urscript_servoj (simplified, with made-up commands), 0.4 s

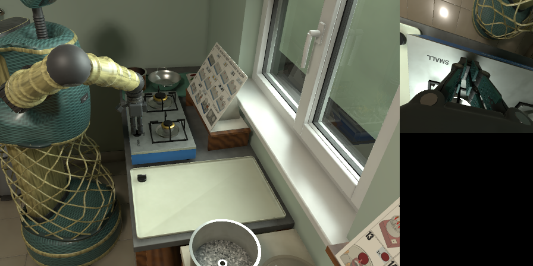R joints 128 30 55 138 -76 -58 69, 460 -38 115, 1 0 -100, -44 90 0, 11. Torso joints 555. Base. Camera 982 -1243 1006, -16 81 -57, 97 23 5
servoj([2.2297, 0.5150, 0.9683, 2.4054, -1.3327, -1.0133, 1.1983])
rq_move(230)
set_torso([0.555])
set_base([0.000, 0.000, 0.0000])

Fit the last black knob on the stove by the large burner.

servoj([2.2300, 0.5134, 0.9686, 2.4057, -1.3330, -1.0119, 1.2002])
rq_move(195)
set_base([0.000, 0.000, -0.0001])
